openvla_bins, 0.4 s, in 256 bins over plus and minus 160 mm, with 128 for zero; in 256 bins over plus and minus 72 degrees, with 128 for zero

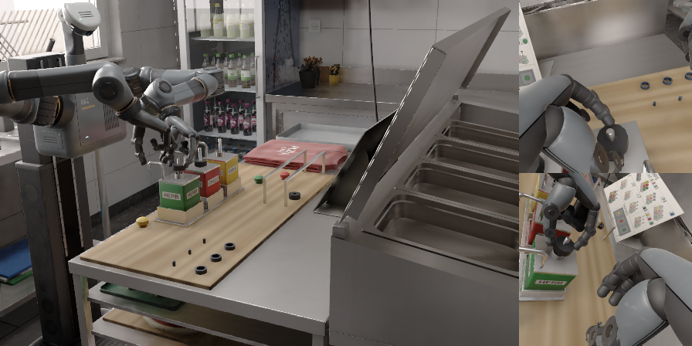R -270 -38 1487, -1 95 30, 88 -14 46, 36, tips 17 21 124, 26 73 125, 6 73 125, -13 40 66. L -223 -30 1636, -14 98 -10, -96 -11 25, 18, tips 17 -23 123, 26 -69 125, 6 -45 64, -14 -43 57. Base. Camera 649, -2 -95 -31

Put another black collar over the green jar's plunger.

128 128 128 128 128 128 97 128 128 128 128 128 128 128 128 128 128 128 128 128 134 130 128 128 128 8 128 128 128 128 128 128 128 128 128 128 128 128 128 128 128
